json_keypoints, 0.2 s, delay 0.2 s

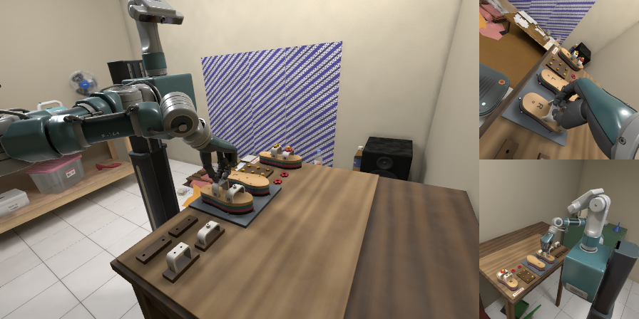R 377 -183 106, 2 0 -100, 13 99 0, 8, tips 15 37 122, 23 57 124, 6 61 124, -10 40 66, -22 39 59. Base. Camera 698 -644 390, -44 81 -39, 89 45 -9
{"arm": {"points": [374.1, -182.9, 226.1, 374.9, -197.0, 106.2, 378.6, -169.7, 106.2], "thumb": [15.1, 36.5, 122.5], "index": [22.8, 57.3, 123.8], "middle": [6.1, 60.9, 124.2], "ring": [-9.8, 40.1, 66.0], "little": [-21.6, 39.2, 59.3]}, "base": [0.0, 0.0, 0.000]}

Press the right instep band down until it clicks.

{"arm": {"points": [373.5, -183.5, 209.2, 372.3, -210.0, 89.4, 378.9, -159.6, 89.0], "thumb": [15.2, 21.4, 125.6], "index": [25.0, 72.2, 126.9], "middle": [6.6, 66.4, 126.4], "ring": [-9.8, 40.1, 65.8], "little": [-21.0, 39.2, 59.5]}}
